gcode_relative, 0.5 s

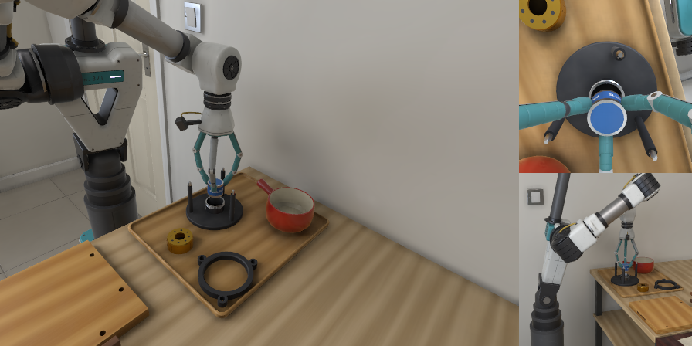R 431 140 98, 0 -1 -100, -73 68 0, 34, tips 0 -22 198, 21 12 199, -21 13 199. Camera 955 -234 518, -61 61 -51, 67 74 9

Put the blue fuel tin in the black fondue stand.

G91 G1 X0.5 Y-0.3 Z-34.3 A0.0 B0.0 C0.0 S19.3
